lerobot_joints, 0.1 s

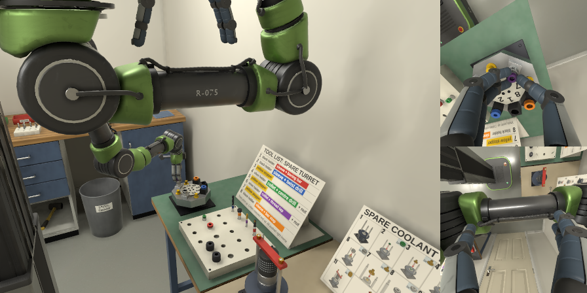R joints 0 79 130 0 111 0, 258 -222 1616, 0 0 -100, 100 0 0, 126, tips 0 -75 146, 12 74 147, -12 74 147. L joints 38 11 78 -16 -54 -152, 470 552 923, 0 -4 -100, 49 87 -4, 6, tips 0 13 145, 12 -12 146, -12 -10 147. Torso joints 812. Base. Camera 85 -691 1639, 41 82 -39, 90 -44 0
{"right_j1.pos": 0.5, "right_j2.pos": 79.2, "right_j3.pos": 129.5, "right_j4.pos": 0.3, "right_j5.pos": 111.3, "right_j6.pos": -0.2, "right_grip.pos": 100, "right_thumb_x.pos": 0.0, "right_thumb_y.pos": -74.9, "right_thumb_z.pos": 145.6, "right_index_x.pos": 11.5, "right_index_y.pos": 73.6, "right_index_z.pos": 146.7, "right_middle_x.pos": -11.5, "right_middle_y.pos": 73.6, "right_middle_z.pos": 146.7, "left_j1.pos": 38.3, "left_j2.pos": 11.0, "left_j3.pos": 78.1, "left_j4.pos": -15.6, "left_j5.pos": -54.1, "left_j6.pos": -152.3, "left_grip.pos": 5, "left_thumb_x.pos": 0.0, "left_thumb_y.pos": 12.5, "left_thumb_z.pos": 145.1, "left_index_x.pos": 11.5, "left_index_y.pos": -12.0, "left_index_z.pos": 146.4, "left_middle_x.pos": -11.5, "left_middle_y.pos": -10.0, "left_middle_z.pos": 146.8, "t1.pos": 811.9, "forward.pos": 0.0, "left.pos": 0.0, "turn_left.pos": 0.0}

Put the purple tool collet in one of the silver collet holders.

{"right_j1.pos": 0.5, "right_j2.pos": 79.2, "right_j3.pos": 129.5, "right_j4.pos": 0.4, "right_j5.pos": 111.3, "right_j6.pos": -0.2, "right_grip.pos": 100, "right_thumb_x.pos": 0.0, "right_thumb_y.pos": -74.8, "right_thumb_z.pos": 145.6, "right_index_x.pos": 11.5, "right_index_y.pos": 73.6, "right_index_z.pos": 146.8, "right_middle_x.pos": -11.5, "right_middle_y.pos": 73.6, "right_middle_z.pos": 146.8, "left_j1.pos": 38.2, "left_j2.pos": 11.0, "left_j3.pos": 78.2, "left_j4.pos": -15.6, "left_j5.pos": -54.1, "left_j6.pos": -152.3, "left_grip.pos": 5, "left_thumb_x.pos": 0.0, "left_thumb_y.pos": 14.0, "left_thumb_z.pos": 145.1, "left_index_x.pos": 11.5, "left_index_y.pos": -12.5, "left_index_z.pos": 146.4, "left_middle_x.pos": -11.5, "left_middle_y.pos": -10.5, "left_middle_z.pos": 146.8, "t1.pos": 812.0, "forward.pos": 0.0, "left.pos": 0.0, "turn_left.pos": 0.0}
